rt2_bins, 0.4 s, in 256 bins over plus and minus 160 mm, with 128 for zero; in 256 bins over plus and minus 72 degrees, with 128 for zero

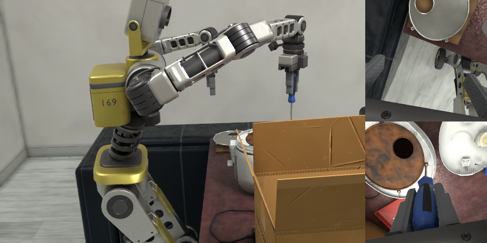R 517 16 322, -3 -1 -100, 65 76 -3, 24. L 288 391 241, 0 0 -100, 0 -100 0, 110. Base. Camera 97 -1621 817, 3 94 -33, 100 -6 -7

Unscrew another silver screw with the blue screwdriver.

0 128 128 127 126 127 48 255 128 128 128 128 128 128 0 128 128 128
